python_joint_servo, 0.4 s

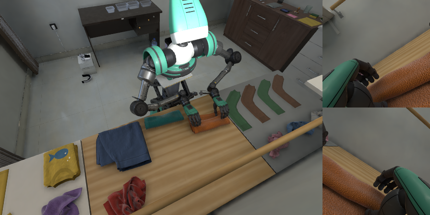R joints 54 45 -97 133 -33 -96 101, 419 -84 840, 61 -1 -79, 78 -13 60, 51, tips 15 12 124, 21 78 125, 4 79 126, -13 78 122, -28 80 110. L joints 45 60 -82 131 -34 -58 98, 459 93 840, 59 -20 -79, -78 13 -61, 51, tips 15 -13 124, 21 -80 125, 4 -79 125, -13 -78 122, -29 -78 110. Torso joints 227. Base. Camera 767 -583 1738, -52 31 -80, 51 86 1
right.servo_j([0.935, 0.789, -1.694, 2.320, -0.582, -1.673, 1.769])
right.gripper.move(0.051)
right.move_thumb(0.015, 0.012, 0.124)
right.move_index(0.021, 0.078, 0.125)
right.move_middle(0.004, 0.079, 0.126)
right.move_ring(-0.013, 0.078, 0.122)
right.move_little(-0.028, 0.080, 0.110)
left.servo_j([0.794, 1.048, -1.432, 2.291, -0.594, -1.013, 1.712])
left.gripper.move(0.051)
left.move_thumb(0.015, -0.013, 0.124)
left.move_index(0.021, -0.080, 0.125)
left.move_middle(0.004, -0.079, 0.125)
left.move_ring(-0.013, -0.078, 0.122)
left.move_little(-0.029, -0.078, 0.110)
torso.move(0.227)
base.move(0.000, 0.000, 0.000)

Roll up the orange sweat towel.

right.servo_j([0.996, 0.824, -1.501, 2.416, -0.129, -1.657, 1.669])
right.move_thumb(0.015, 0.013, 0.124)
right.move_index(0.020, 0.080, 0.125)
right.move_middle(0.004, 0.081, 0.126)
right.move_ring(-0.013, 0.080, 0.121)
right.move_little(-0.027, 0.082, 0.109)
left.servo_j([0.965, 1.053, -1.362, 2.358, -0.001, -1.074, 1.436])
left.move_thumb(0.015, -0.014, 0.124)
left.move_ring(-0.012, -0.080, 0.122)
left.move_little(-0.027, -0.082, 0.109)
